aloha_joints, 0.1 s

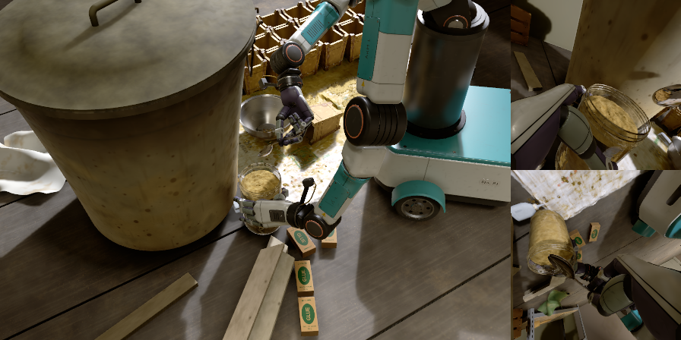R joints 44 11 -71 88 68 -45 171, 367 238 288, 22 97 -14, -70 6 -71, 0, tips 15 41 121, 24 53 121, 5 55 122, -8 29 64, -17 31 56. L joints 24 36 -55 42 37 53 82, 419 291 126, 42 -80 -43, -88 -47 0, 93, tips 11 16 118, 22 -114 112, 4 -102 123, -12 -97 119, -28 -112 91. Torso joints 5. Camera 185 1193 1204, 18 -67 -72, -98 -21 -4
[0.422, 0.626, -0.969, 0.732, 0.644, 0.930, 1.425, 1.00, 0.011, 0.016, 0.118, 0.022, -0.114, 0.112, 0.004, -0.102, 0.123, -0.012, -0.097, 0.119, -0.028, -0.112, 0.091, 0.766, 0.192, -1.235, 1.532, 1.187, -0.780, 2.991, 0.00, 0.015, 0.041, 0.121, 0.024, 0.053, 0.121, 0.005, 0.055, 0.122, -0.008, 0.029, 0.064, -0.017, 0.031, 0.056, 0.005]

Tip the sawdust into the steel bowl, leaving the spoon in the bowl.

[0.424, 0.623, -0.971, 0.728, 0.642, 0.930, 1.427, 1.00, 0.010, 0.013, 0.119, 0.022, -0.115, 0.112, 0.004, -0.101, 0.123, -0.012, -0.093, 0.120, -0.028, -0.112, 0.091, 0.636, 0.080, -1.076, 1.483, 1.123, -0.822, 3.011, 0.00, 0.017, 0.051, 0.117, 0.023, 0.048, 0.119, 0.006, 0.051, 0.121, -0.008, 0.029, 0.063, -0.017, 0.031, 0.057, 0.005]
